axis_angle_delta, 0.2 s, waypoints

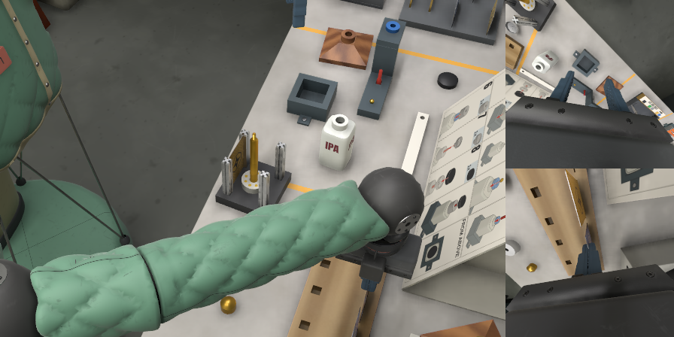R 884 -221 891, 0 0 -100, 100 -2 0, 0. L 643 184 1041, 0 0 -100, -44 90 0, 56. Camera 886 -811 1873, -19 59 -78, 95 31 0

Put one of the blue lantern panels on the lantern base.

right position: -0.1 0.0 2.9; rotation: 0.26 0.84 0.47 0.1
left position: 0.0 0.0 0.0
